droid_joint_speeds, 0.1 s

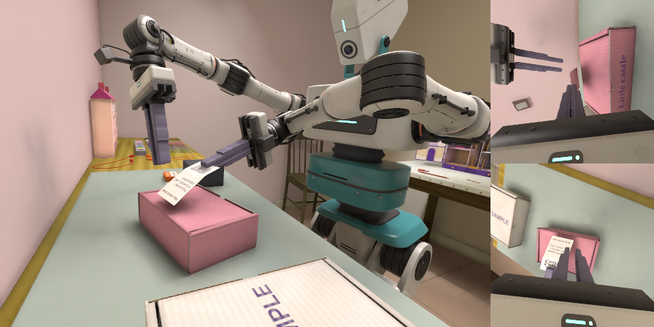R joints 108 6 -107 29 -50 93 18, 618 -77 965, -4 31 -95, 11 -94 -31, 15. L joints 100 1 -104 109 -150 106 23, 535 -27 955, 94 11 -33, -32 -4 -95, 0. Torso joints 248. Base. Camera 767 433 1072, -56 -80 -21, -82 56 6

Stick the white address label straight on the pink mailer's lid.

[0.00, 0.00, 0.00, -0.01, 0.00, 0.00, -0.01, 0.88, -0.01, 0.00, -0.02, 0.01, -0.03, -0.01, 0.02, 1.00, 0.000, 0.000, 0.000, 0.00]
